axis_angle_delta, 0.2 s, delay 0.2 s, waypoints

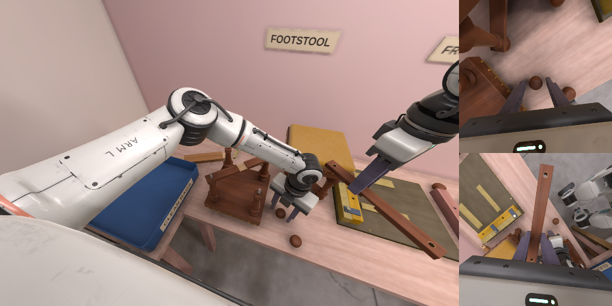R 444 -205 990, 0 0 -100, -70 71 0, 27. L 433 -74 753, -1 1 -100, -44 -90 0, 57. Base. Camera 146 27 1311, 66 23 -72, 33 -94 0

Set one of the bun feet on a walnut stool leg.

right position: 0.0 0.1 0.0; rotation: 0.56 0.36 -0.75 0.2; gripper: 0.0
left position: 0.0 0.0 -0.7; rotation: -0.64 -0.73 -0.25 0.6
base: 0.0 0.0 0.0
